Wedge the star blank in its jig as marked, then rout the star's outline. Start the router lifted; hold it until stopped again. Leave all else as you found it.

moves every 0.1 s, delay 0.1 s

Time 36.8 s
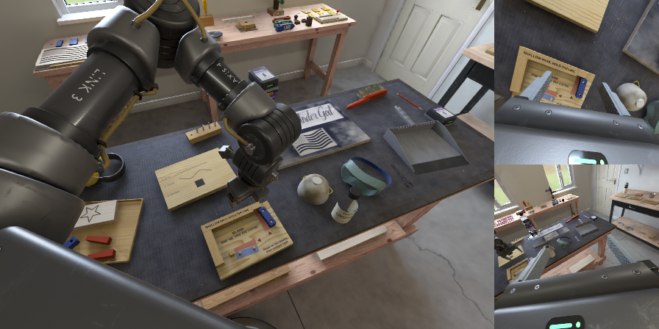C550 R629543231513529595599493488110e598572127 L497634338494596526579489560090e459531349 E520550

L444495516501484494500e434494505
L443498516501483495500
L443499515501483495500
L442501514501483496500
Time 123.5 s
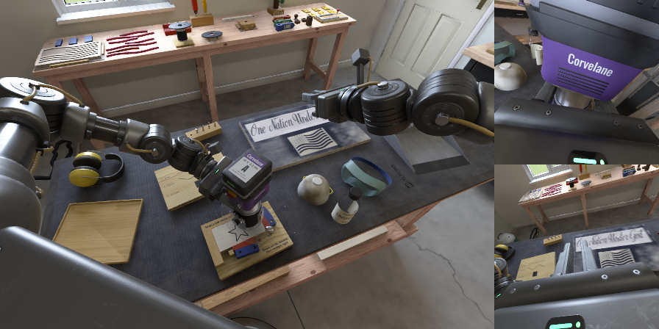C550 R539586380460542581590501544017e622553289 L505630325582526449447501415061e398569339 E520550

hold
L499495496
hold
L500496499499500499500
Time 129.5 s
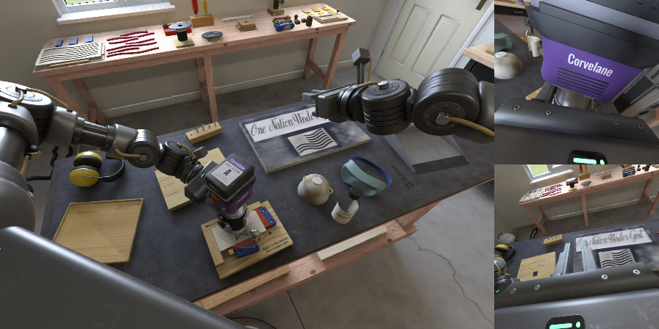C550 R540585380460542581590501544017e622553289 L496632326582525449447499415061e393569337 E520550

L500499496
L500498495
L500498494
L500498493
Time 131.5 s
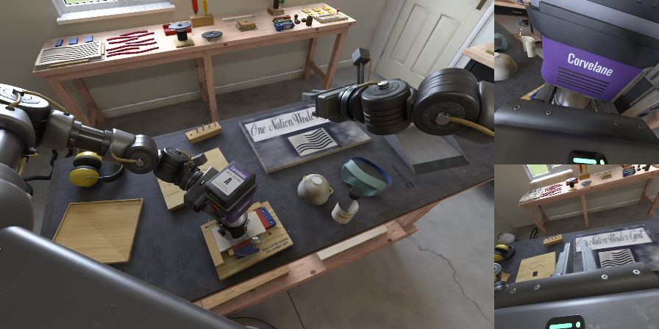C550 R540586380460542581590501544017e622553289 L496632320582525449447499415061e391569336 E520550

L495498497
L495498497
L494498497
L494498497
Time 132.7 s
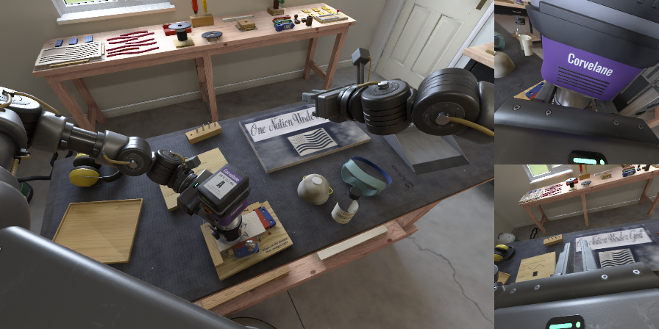C550 R539586380460542581590501544017e622553289 L492632318582525449447499415061e388569334 E520550

L495498498
L495498498
hold
hold
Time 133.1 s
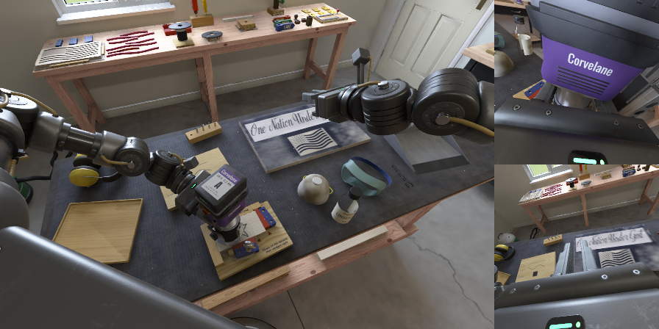C550 R539586380460542581590501544017e622553289 L491632318582525449447499415061e387568333 E520550

hold
hold
L499494499
L501491500
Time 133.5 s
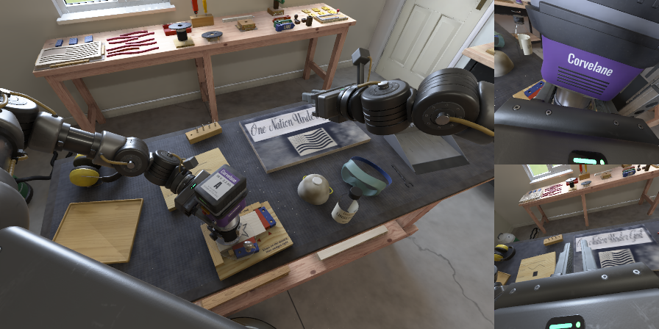C550 R540586380460542581590501544017e622553289 L491632318582525449447499415061e387568333 E520550

L509489503
L517488507
L526491511e521502513
L530494513e525503515
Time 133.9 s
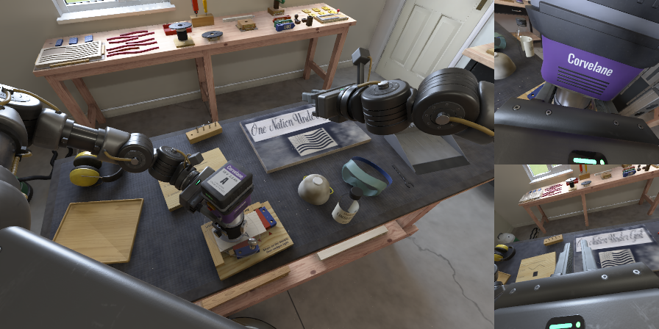C550 R540585380460542581590501544017e622553289 L498630321582526449447499415061e391568336 E520550

L526498511e522505512
L517500507e516504508
L507501503
L501501500
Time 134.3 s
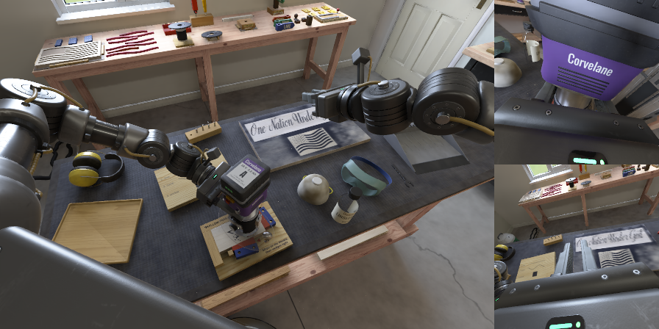C550 R539586380460542581590501544017e621553289 L504631324582526449447499415061e398570339 E520550

L499501498
L499500498
hold
L498498497
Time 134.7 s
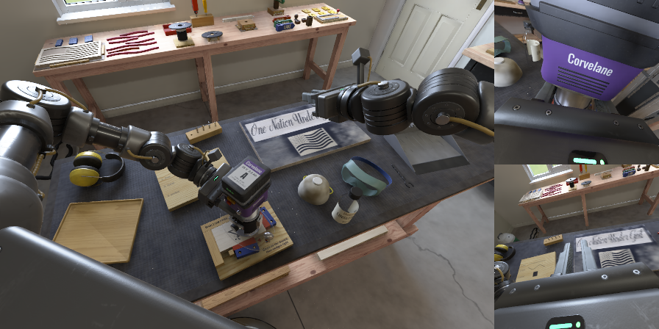C550 R540586380460542581590501544017e622553289 L504632324582525449447499415061e399571340 E520550

L497498496
L497498495
L497498495
L497498495
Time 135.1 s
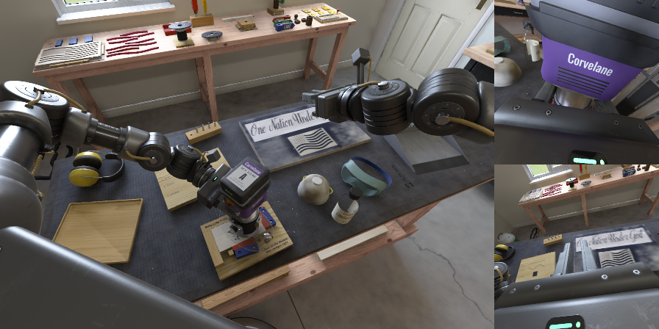C550 R540586380460542581590501544017e622553289 L504632323582525449447499415061e398571339 E520550

L496498494
L496498494
L496498494
L496498495
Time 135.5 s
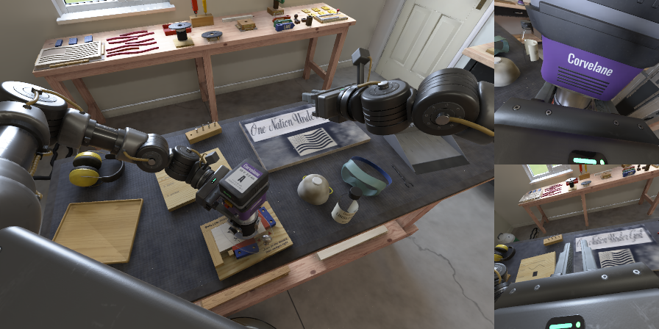C550 R540586380460542581590501544017e622553289 L503632321582525449447499415061e397571339 E520550

L496498495
L496498495
L496498494
L496498494
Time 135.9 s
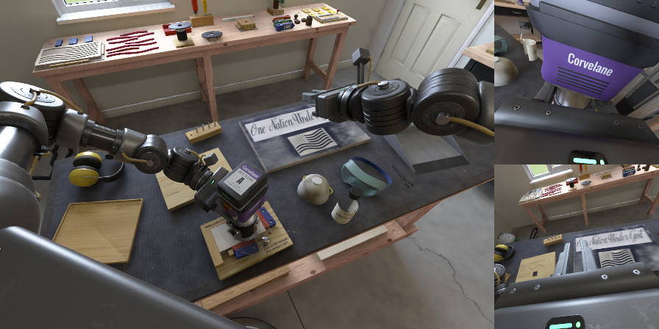C550 R540586380460542581590501544017e622553289 L502632320582525449447499415061e396571338 E520550

hold
L497499496
hold
hold
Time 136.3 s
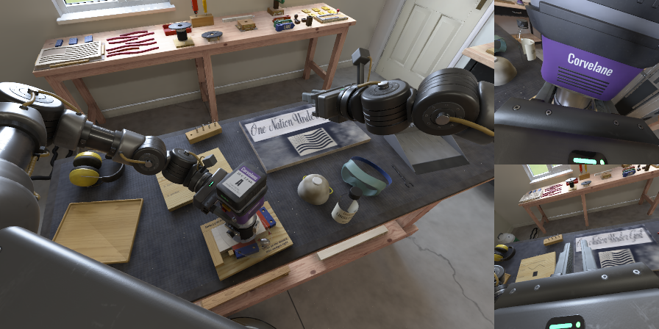C550 R540586380460542581590501544017e622553289 L502632319582525449447499415061e396571338 E520550

L498498498
hold
hold
L500498497
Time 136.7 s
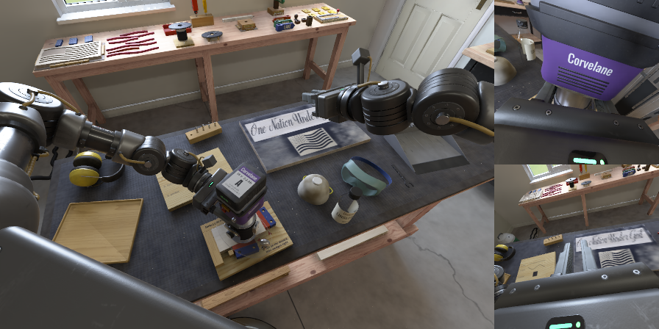C550 R540586380460542581590501544017e622553289 L502632319582525449447499415061e395571338 E520550

L501498497
L502498496
L503498495
L503499495
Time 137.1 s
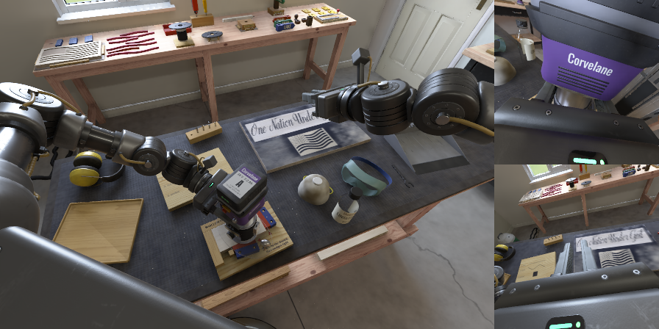C550 R540586380460542581590501544017e622553289 L502632318582525449447499415061e396571338 E520550

L504499494
L503499494
L503499494
L503499494
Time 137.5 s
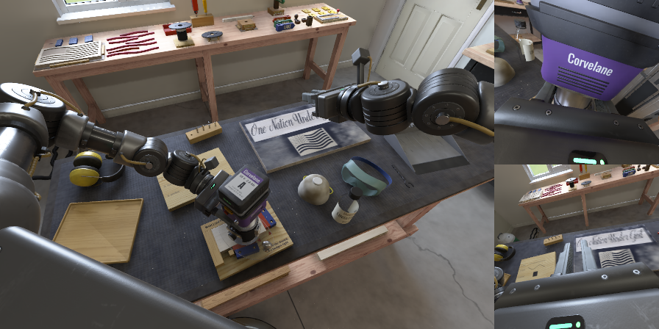C550 R540586380460542581590501544017e622553289 L503632317582525449447499415061e396571338 E520550

L504499494
L504499494
L503499494
L503499494
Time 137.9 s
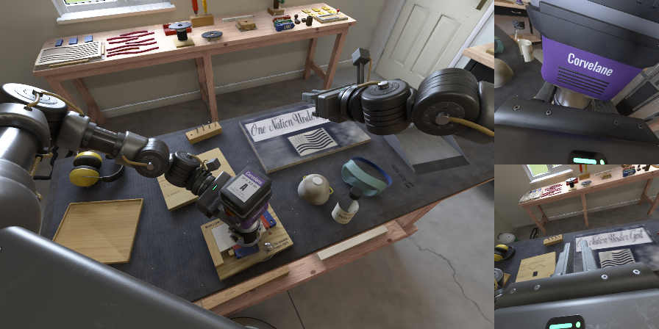C550 R540586380460542581590501544017e622553289 L505632316582525449447500415061e397571339 E520550

L503499494
L503499495
L502499495
hold
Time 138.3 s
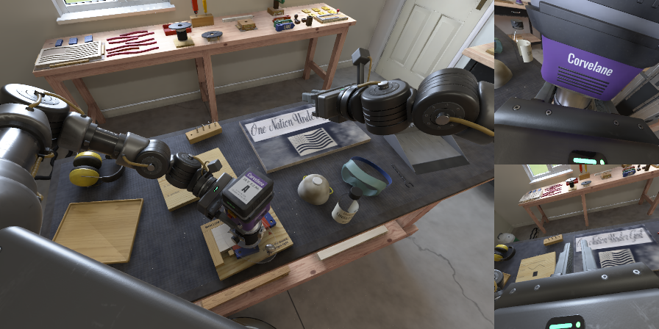C550 R540586380460542581590501544017e622553289 L505632315582525449447499415061e398572339 E520550

L501499496
hold
hold
hold
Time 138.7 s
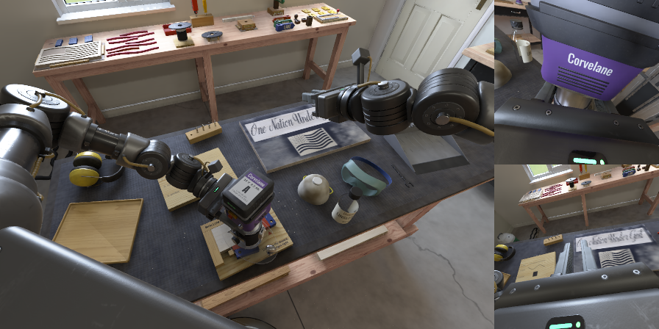C550 R540586380460542581590501544017e622553289 L506632315582525449447499415061e398572339 E520550

L499499499
L497499500
L495499500
L494499501
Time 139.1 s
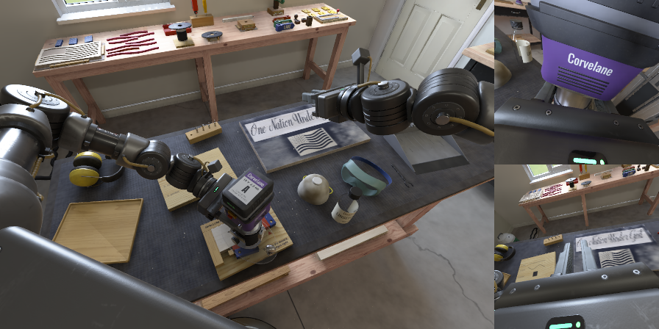C550 R539585380460542581590501544017e621553289 L505632315582525449447499415061e397572339 E520550

L494499501
L493499501
L493499502
L494499502
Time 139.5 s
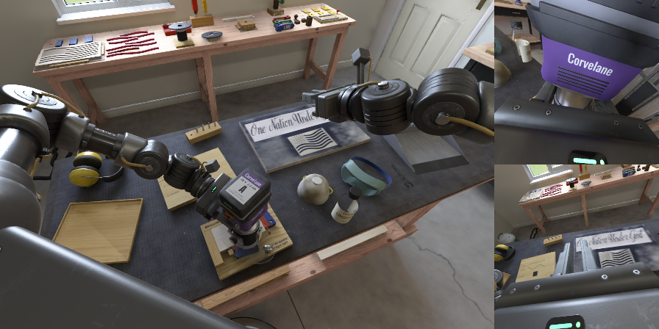C550 R539585380460542581590501544017e622553289 L503632315582525449447499415061e396572338 E520550

L494499502
L494499501
L494499501
L494499501
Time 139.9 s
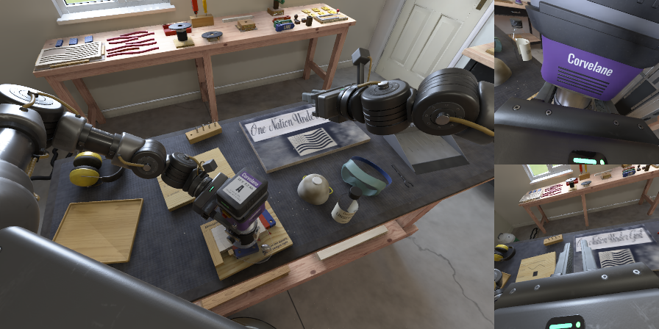C550 R539585380460542581590501544017e622553289 L502632316582525449447499415061e395571338 E520550

L494499502
L494499502
L494499502
L495499501
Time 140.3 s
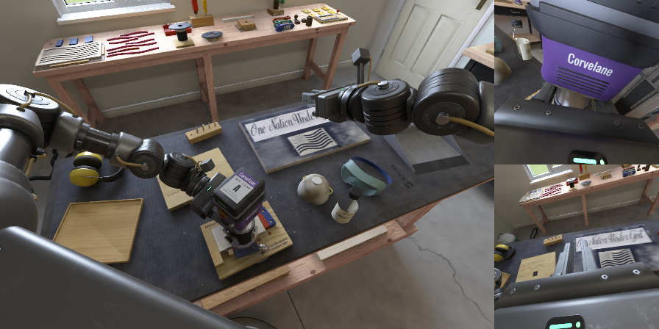C550 R539585380460542581590501544017e622553289 L500632316582525449447499415061e394571337 E520550

L496499500
L496498498
L497499497
L497499496
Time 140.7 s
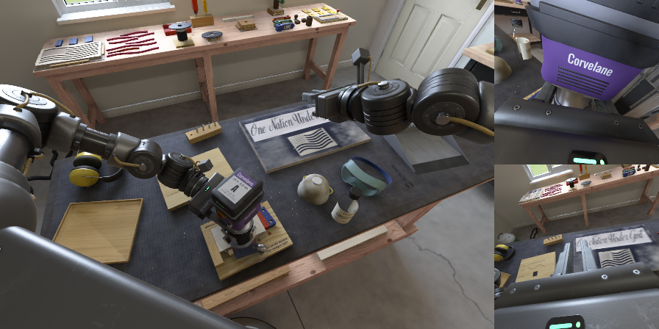C550 R540586380460542581590501544017e622553289 L500632315582525449447499415061e393571337 E520550

L497499495
L496499495
L496499495
L496499494
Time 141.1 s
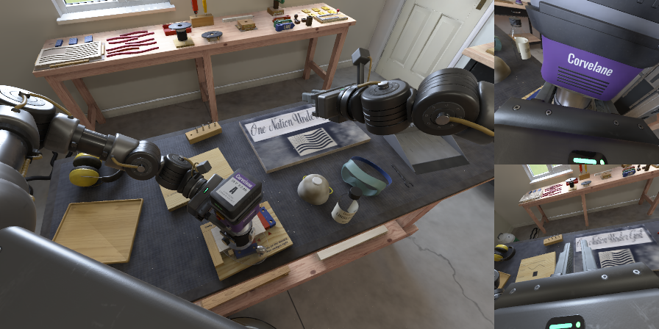C550 R539586380460542581590501544017e621553289 L499632314582525449447499415061e392571336 E520550

L496499494
L496499494
L496499494
L496499494
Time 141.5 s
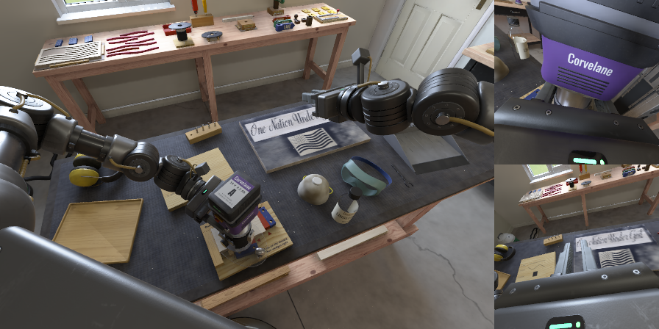C550 R539586380460542581590501544017e622553289 L498632313582525449447499415061e391571335 E520550

L496499495
L496499495
L496499495
L497499495
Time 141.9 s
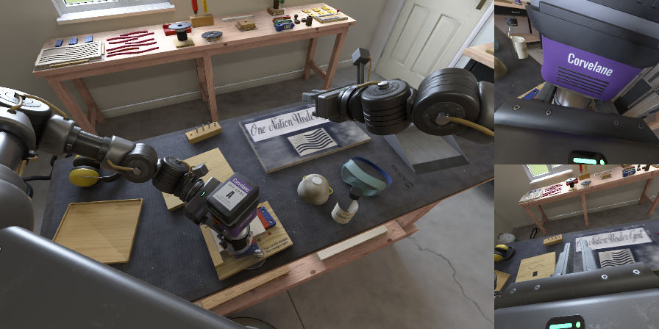C550 R539586380460542581590501544017e622553289 L497632312582525449447499415061e390571335 E520550

hold
hold
hold
L499499500
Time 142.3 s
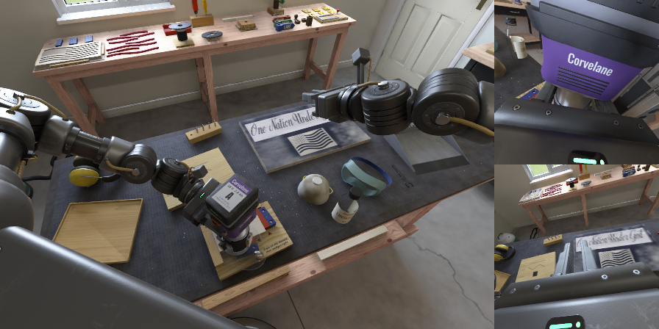C550 R540586380460542581590501544017e622553289 L497632311582525449447499415061e390571335 E520550

L499499502
L499499504
L499499505
L499499506
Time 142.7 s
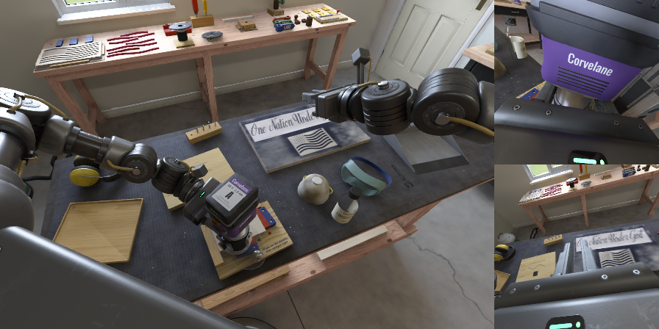C550 R540585380460542581590501544017e622553290 L497632312582525448447499415061e391571336 E520550

L499499507
L500499507
L500499507
L500499506
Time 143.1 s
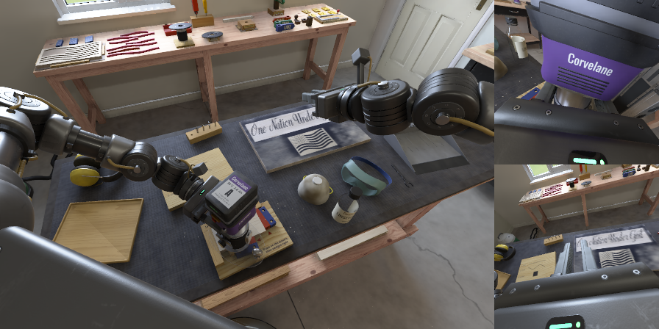C550 R540585380460542581590501544017e622553290 L497632314582525448447499415061e391570336 E520550

L500499506
L500499506
L500499507
L500499507
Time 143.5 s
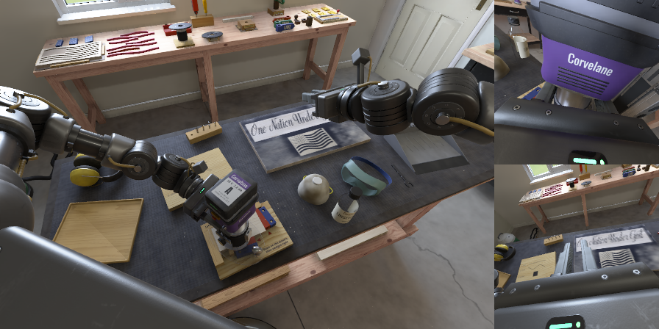C550 R540585380460542581590501544017e622553290 L497632315582525448447499415061e391570336 E520550

L500499507
L500499506
L500499505
L499499504
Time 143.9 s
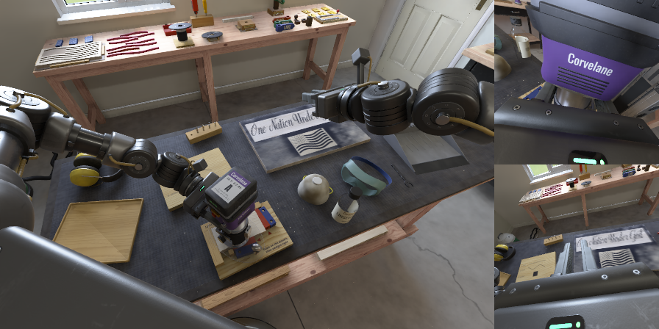C550 R540585380460542581590501544017e622553290 L497632316582525448447499415061e391570336 E520550

L497499503
L496499503
L495499502
L495499502
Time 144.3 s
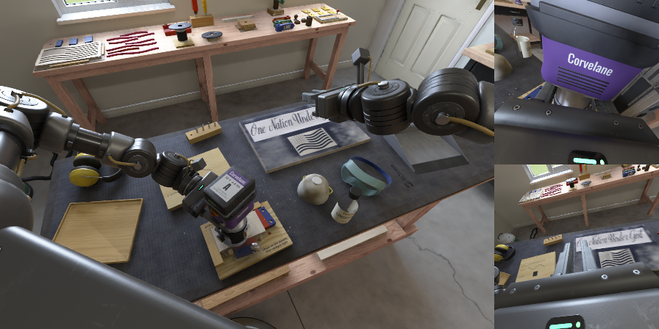C550 R539585380460542581590501544017e621553289 L495632317582525449447499415061e390570335 E520550

L494499502
L494499502e499496500
L494499502
L494498502
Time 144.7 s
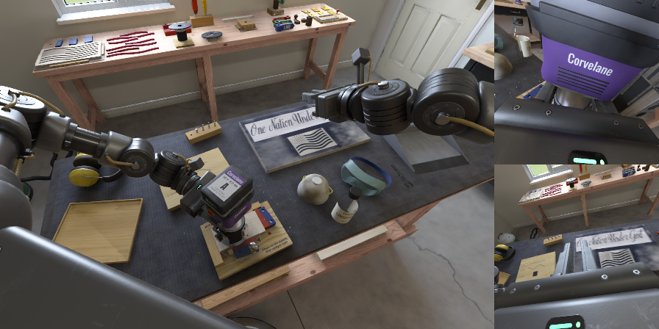C550 R539585380460542581590501544017e622553289 L494632317582525448447499415061e390569335 E520550

L494498502
L494498502
L494498502
L494498503
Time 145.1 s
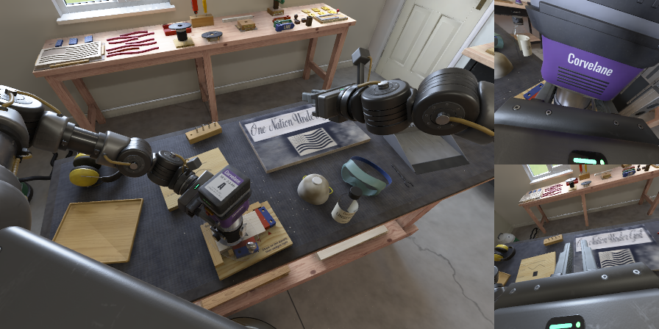C550 R540585380460542581590501544017e622553289 L493632317582525449447499415061e389568334 E520550

L494498503
L494498502
L495498502
hold
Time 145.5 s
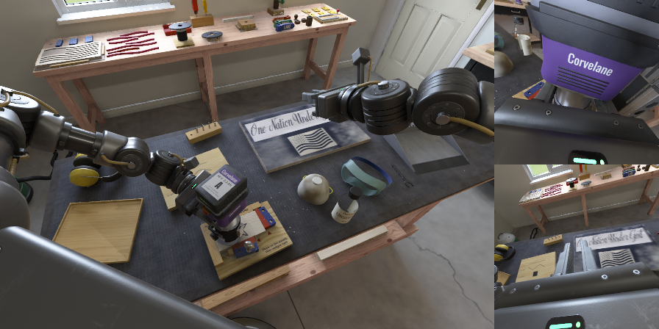C550 R540585380460542581590501544017e622553289 L491632318582525449447499415061e388568334 E520550

hold
hold
hold
L499495501
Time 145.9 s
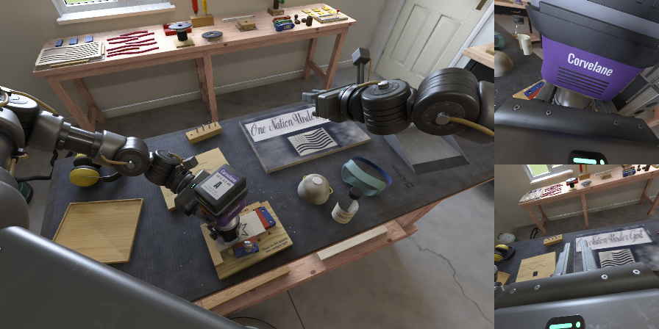C550 R540585380460542581590501544017e622553289 L491632318582525449447499415061e388568334 E520550

L499491501
L500483500
L501475501500499499500
L504466507500497498500
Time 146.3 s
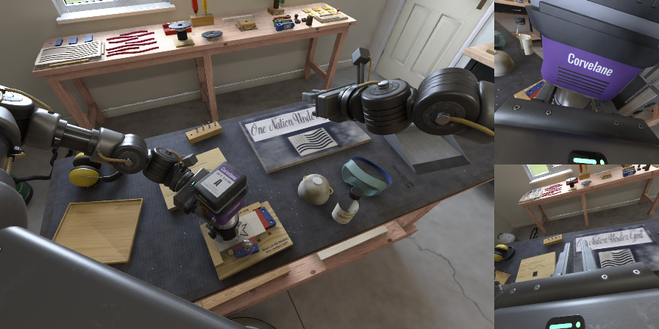C550 R540586380460542581590501544017e622553289 L491628318582526449448498415061e386565332 E520550

L508462515500494499500
L513458526500490499500
L516458534500488499500
L517460543500485498500e497486499
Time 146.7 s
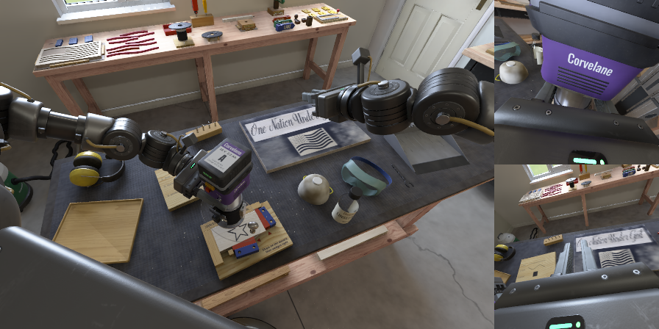C550 R540585380460542581590501544017e622553289 L495614328587526459458498409061e383560331 E520550

L517464547500483498500e498487500
L516471550501482498500e500493501
L515477553501481499500e503496503
L514482556501481499500
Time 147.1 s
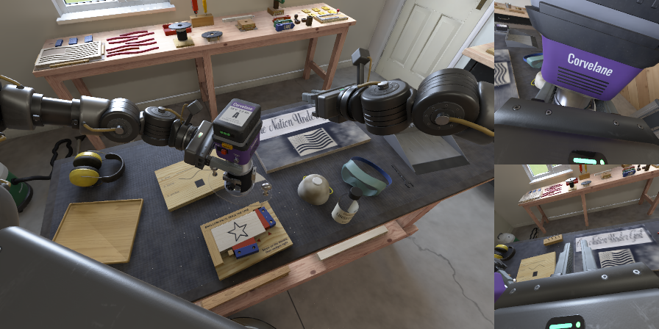C550 R540585380460542581590501544017e622553289 L502604347595526481481498402061e383557332 E520550

L514485558501481499500
L515487558501481499500
L516487558501481499500
L518487556501482499500
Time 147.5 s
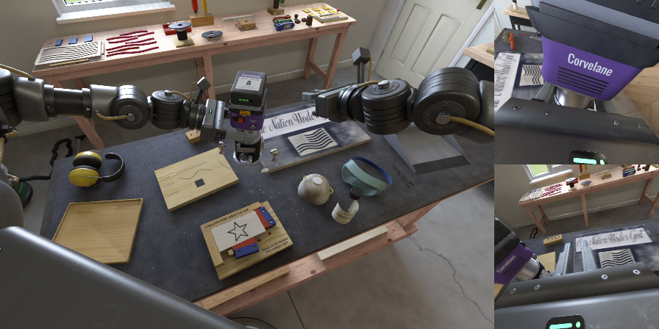C550 R540585380460542581590501544017e622553289 L508600370596527505506498400061e389557335 E520550

L519488556501483499500e526499516
L521488556501484499500
L522490556502484499500
L524495553502483499500
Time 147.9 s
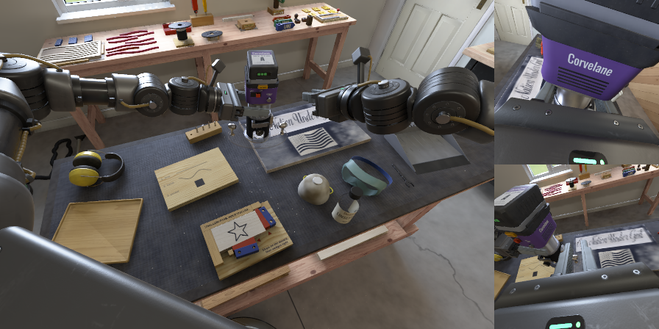C550 R540585380460542581590501544017e622553289 L516598392593527526528497404061e400558342 E520550

L525504550502482499500
L525512542502482499500
L524518534502483499500
L520519523501487499500
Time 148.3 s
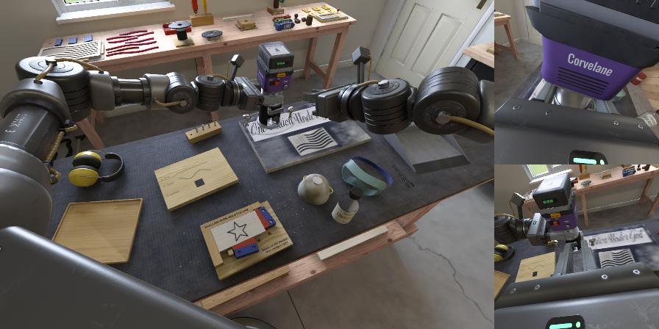C550 R539585380460542581590501544017e622553288 L525605410584527547549498413061e415564347 E520550

L515517514501490499500e528515505
L509510507501493499500
L505504503
L502497501502498499500
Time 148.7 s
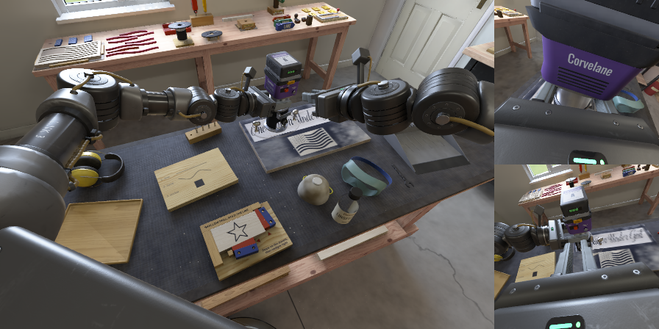C550 R539586380460542581590501544017e621553288 L530613415579527555558498418061e423569348 E520550

hold
hold
hold
R498501502
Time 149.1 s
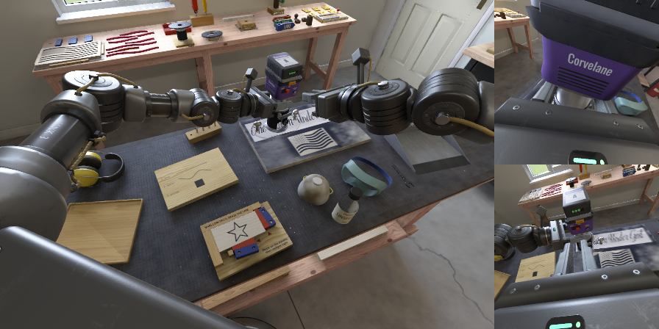C550 R539586380460542581590501544017e622553288 L531613415579526556558498419061e424570348 E520550

R495504508
R490510518
R486514526e477505516
R485517530499501500500e471507518
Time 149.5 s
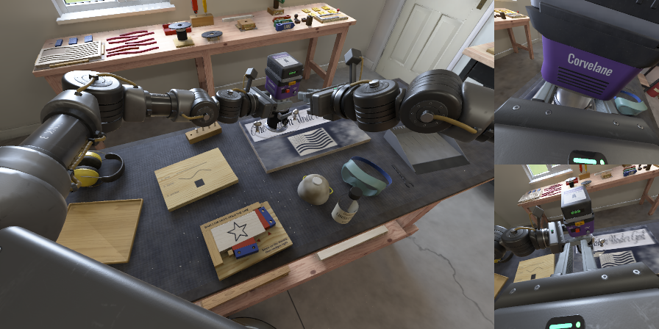C550 R536590387460543581590501544017e616555293 L531613415579526556558499419061e424570348 E520550

R485515529
R487512523 L499493497
R490510517
R493505511
